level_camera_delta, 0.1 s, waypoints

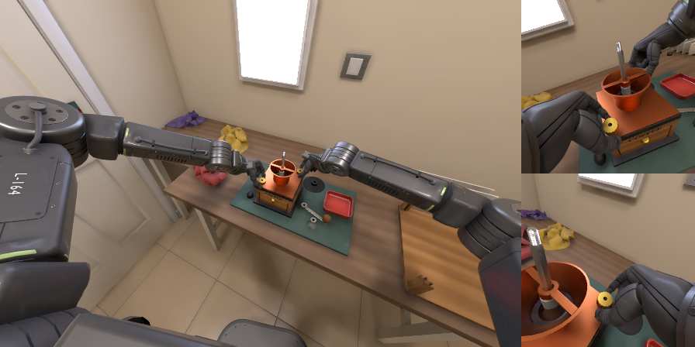R 146 442 455, -42 90 9, 24 1 97, 15, tips 12 21 105, 12 60 105, 5 36 60, -8 34 54, -18 33 48. L 3 444 409, 38 91 -17, -36 -2 -93, 15, tips 13 -20 104, 12 -59 106, 6 -36 60, -8 -33 53, -18 -33 47. Base. Camera 572, 0 70 71, 100 0 0

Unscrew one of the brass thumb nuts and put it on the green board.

R501499502501522500496t500505500i500502500m500501502r500500502l501500502 L500496504501521498496t499497500i500502499m500500503r500500503l501500502 B500500500
